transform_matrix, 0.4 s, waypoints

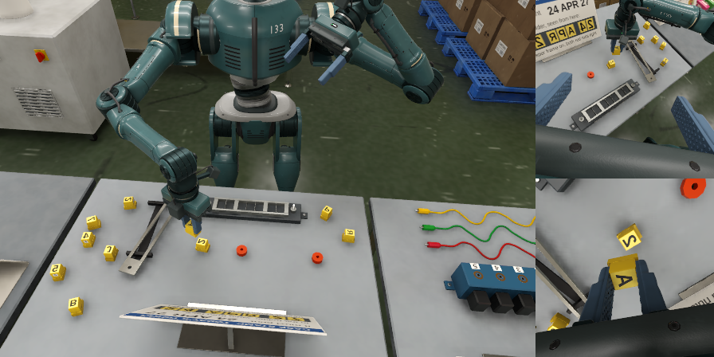R 558 -158 111, 0 0 -100, 55 83 0, 25. L 342 121 429, 47 -67 -58, -80 -60 5, 110. Base. Camera 1100 9 822, -71 3 -71, 2 100 2
right matrix: -0.835 0.550 0.002 0.558 0.550 0.835 0.000 -0.158 -0.002 0.001 -1.000 0.111; gripper: 0.025
left matrix: 0.379 -0.797 0.469 0.342 -0.436 -0.601 -0.669 0.121 0.816 0.049 -0.576 0.429; gripper: 0.110
base: 0.000 0.000 0.000

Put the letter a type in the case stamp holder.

right matrix: -0.505 0.863 -0.006 0.498 0.863 0.505 0.006 -0.106 0.008 -0.002 -1.000 0.112; gripper: 0.001
